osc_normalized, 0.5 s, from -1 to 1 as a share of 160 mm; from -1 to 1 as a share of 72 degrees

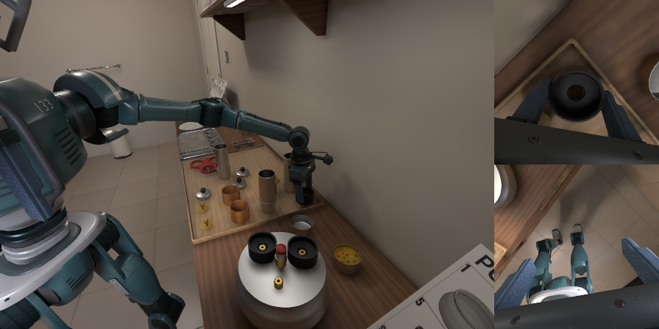R 370 -188 1244, 0 0 -100, 0 -100 0, 110. L 565 458 868, 13 -4 -99, -31 -95 0, 63. Base. Camera 613 -223 1364, -31 82 -48, 95 31 -8

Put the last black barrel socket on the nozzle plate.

[0.000, 0.000, 0.000, 0.000, 0.000, 0.000, -1.00, -0.009, -0.383, 0.517, 0.003, 0.002, -0.085, 0.03, 0.000, 0.000, 0.000]
